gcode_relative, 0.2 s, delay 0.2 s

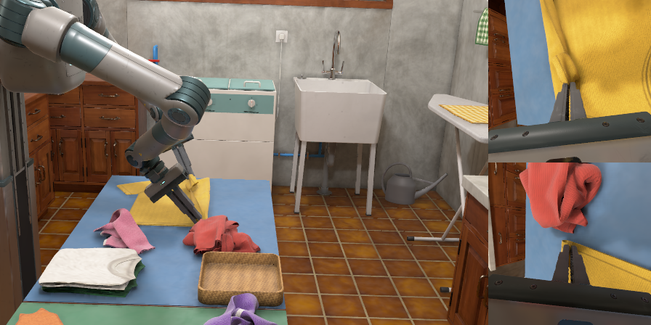R 473 -19 805, 64 -1 -76, -76 0 -64, 5. L 423 309 828, 43 -35 -83, -89 0 -46, 4. Base. Camera 598 -1600 1476, 1 95 -30, 100 0 3

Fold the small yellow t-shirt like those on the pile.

T1 G91 G1 X0.0 Y0.0 Z0.0 A0.0 B0.0 C0.0 S6.8
T2 G91 G1 X13.7 Y-0.9 Z21.3 A1.2 B3.0 C0.5 S5.7
